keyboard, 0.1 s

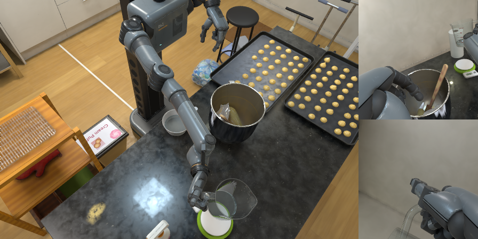R 123 784 191, 61 -21 -76, -78 3 -63, 0, tips 67 95 79, 25 42 63, 6 44 57, -14 42 50. L 140 682 823, -24 94 -24, -72 0 70, 35, tips 17 -11 124, 27 -81 125, 6 -44 74, -13 -40 67. Camera 1111, 2 83 55, 100 -2 0

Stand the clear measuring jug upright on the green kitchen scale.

L> x1
